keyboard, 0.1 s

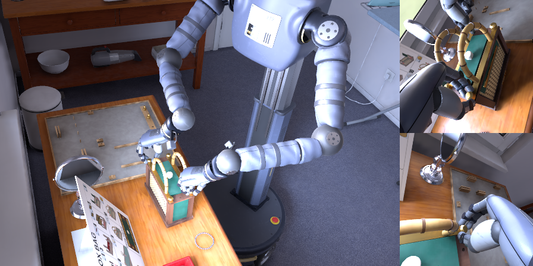R -80 1055 1023, 0 100 0, -99 0 14, 10, tips 14 35 124, 24 59 125, 6 60 125, -10 42 56, -22 41 51. L 69 1055 891, 0 100 0, 95 0 -31, 10, tips 15 -34 124, 24 -61 125, 6 -58 126, -10 -42 57, -22 -41 51. Base. Camera 1202, 6 67 74, 100 -9 0

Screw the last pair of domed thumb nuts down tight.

R> a1 q5 z2 thumb 0 -3 0 index 0 2 0 middle 0 2 0 ring 0 -1 1 L> q4 z2 thumb 0 2 0 index 0 -2 1 middle 0 -2 0
